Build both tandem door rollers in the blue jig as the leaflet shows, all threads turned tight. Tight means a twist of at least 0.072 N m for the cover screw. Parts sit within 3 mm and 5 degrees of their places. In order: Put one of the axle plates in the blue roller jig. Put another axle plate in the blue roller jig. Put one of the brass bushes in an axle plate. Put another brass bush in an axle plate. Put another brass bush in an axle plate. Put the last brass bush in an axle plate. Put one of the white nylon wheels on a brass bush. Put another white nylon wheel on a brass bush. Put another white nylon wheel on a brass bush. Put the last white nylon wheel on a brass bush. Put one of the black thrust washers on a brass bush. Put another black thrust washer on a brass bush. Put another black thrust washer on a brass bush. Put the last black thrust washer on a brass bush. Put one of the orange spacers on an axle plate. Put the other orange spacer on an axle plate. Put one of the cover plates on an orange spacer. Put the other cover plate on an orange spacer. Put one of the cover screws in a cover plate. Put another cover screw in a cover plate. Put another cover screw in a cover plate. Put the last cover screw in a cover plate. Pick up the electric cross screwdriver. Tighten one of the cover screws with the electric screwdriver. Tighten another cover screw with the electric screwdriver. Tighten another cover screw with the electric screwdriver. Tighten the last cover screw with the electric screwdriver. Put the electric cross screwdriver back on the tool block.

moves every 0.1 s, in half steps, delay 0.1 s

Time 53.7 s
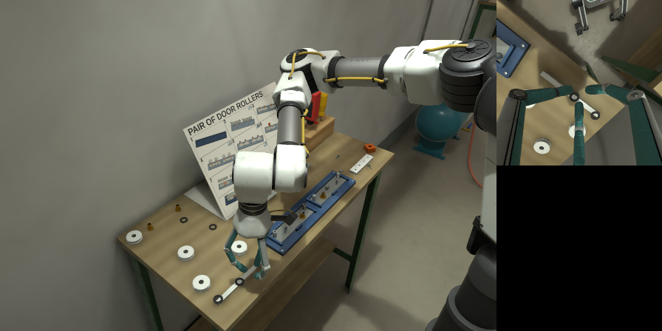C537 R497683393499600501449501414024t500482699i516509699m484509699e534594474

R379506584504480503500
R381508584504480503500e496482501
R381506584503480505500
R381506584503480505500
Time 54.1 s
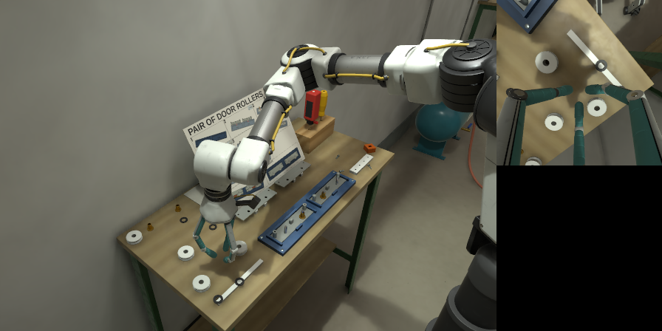C537 R478684406499600503458502409024t500482699i516509699m484509699e534592475

R381506584503480505500
R381506582503480505500
R379506582503480505500
R381506582503480505500
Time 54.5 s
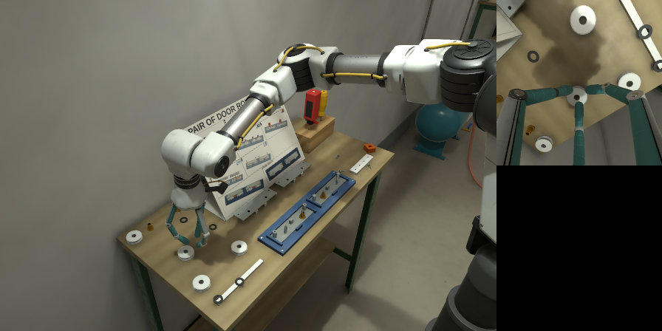C537 R459686419497600504468503405024t500482699i516509699m484509699e532591472

R381506582504480503500
R381506584503480505500
R385504580503482505500
R392506575503482505500
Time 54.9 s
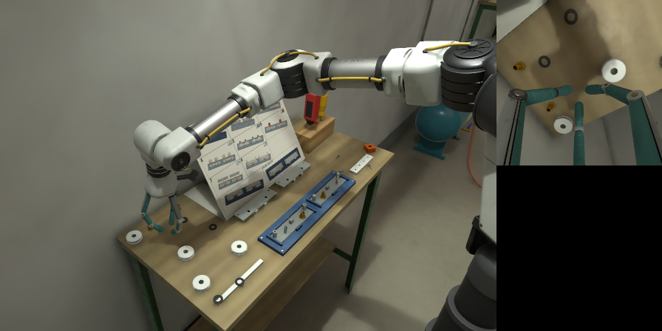C537 R440688432496600504478503402024t500482699i516509699m484509699e526592466

R419514559503486505500
R446522541504490503500
R473520522
hold
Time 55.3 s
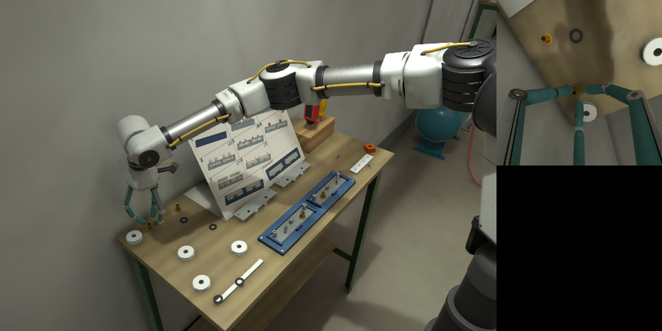C537 R426690442494600505486504401024t500482699i516509699m484509699e520594455

hold
hold
hold
hold
hold
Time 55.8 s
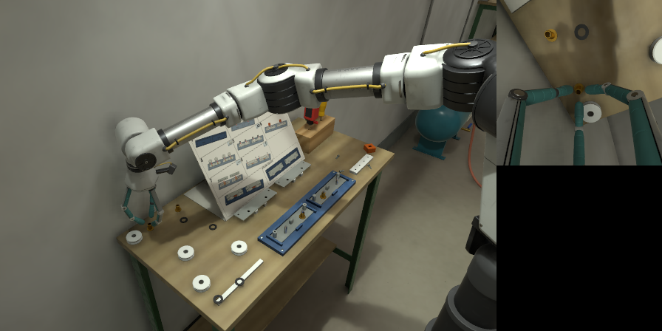C537 R425692443494600506486505401024t500482699i516509699m484509699e519595452

hold
R506494499
hold
hold
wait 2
